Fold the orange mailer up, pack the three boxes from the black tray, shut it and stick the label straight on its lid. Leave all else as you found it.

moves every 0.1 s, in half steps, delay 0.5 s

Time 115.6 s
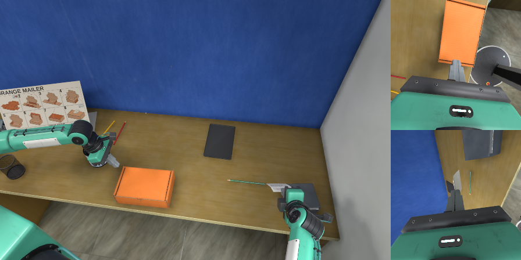C549 R567719364504560580497580440000e528668237 L411730403537593495487500401000e297685399

R388504518
R390500521502502498500
R390500521504502499500
R390500519
R388500518502502500500
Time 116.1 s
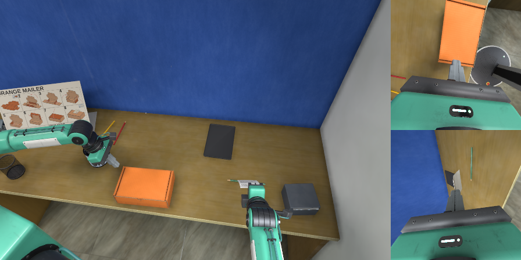C549 R539720369505558581496581442000e528665234 L411730403537593495487500401000e297686399

R388500518502502498500
R388502520502502498500
R390502521502502500500
R390502519504502501500e427574540
R390500519e425568540
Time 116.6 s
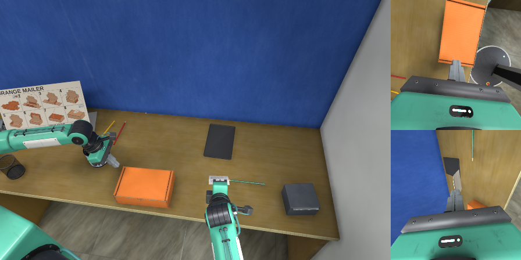C549 R511720374506557582495582443000e517687236 L411729403537593495487500401000e297686399

R389502516502502498500e420564543
R390502519502502500500e416560544
R390504519502502500500e412554542
R392506519504502501500e411548539
R396518522504502499500e407542534
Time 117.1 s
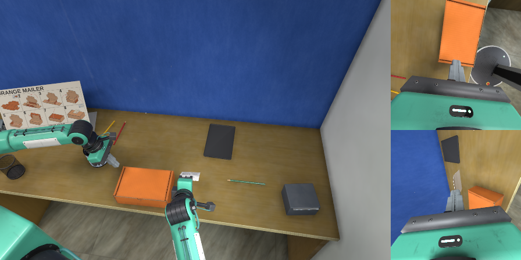C549 R483721379508555583494583445000e499709244 L411729403537593495487500401000e297686399

R401530527504502499500e409534529
R416546532504500499500e420524521
R436556532506500501500e438516514
R463544521504500501500
R482522507
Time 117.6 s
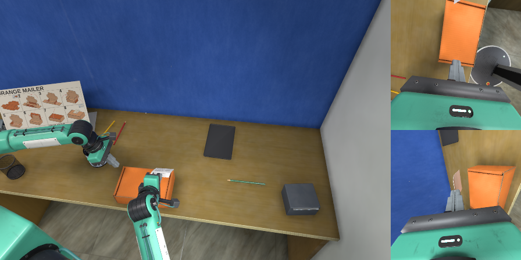C549 R454723385510553584493585447000e477724255 L410730403537593495487500401000e297685399

R494504499
hold
hold
hold
hold
